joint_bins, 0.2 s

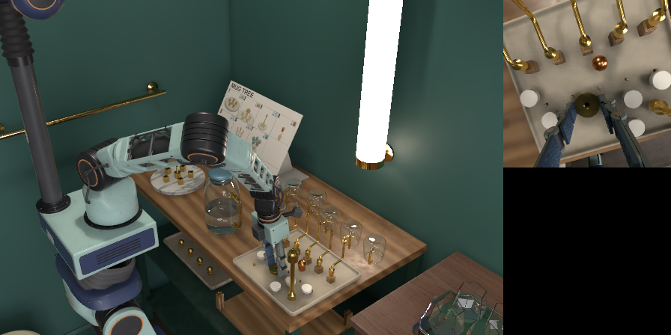R joints 75 60 50 122 -85 36 39, 402 -211 830, 13 0 -99, -5 -100 -1, 43. Torso joints 424. Base. Camera -392 -1197 1894, 51 70 -51, 80 -59 -2

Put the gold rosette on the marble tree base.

132 121 134 130 138 130 122 63 128 128 128 128
